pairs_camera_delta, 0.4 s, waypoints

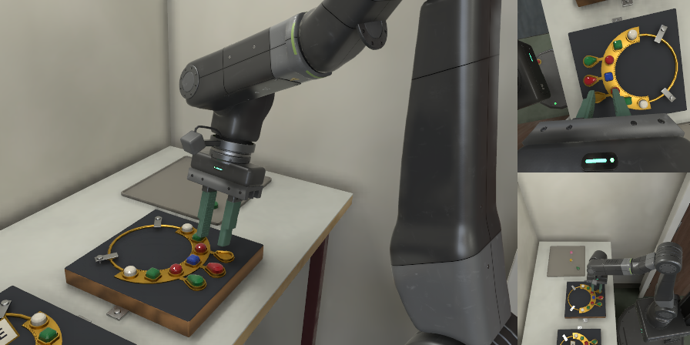R -70 95 773, -21 96 17, -83 -27 49, 32. Base. Camera 1286, 5 -91 -42

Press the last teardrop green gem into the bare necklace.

position x=-14 y=-58 z=+147 rotation rx=+7.3 ry=+26.9 rz=+2.3 grip=+2 | base forward=+0 left=+0 turn_left=+0.0
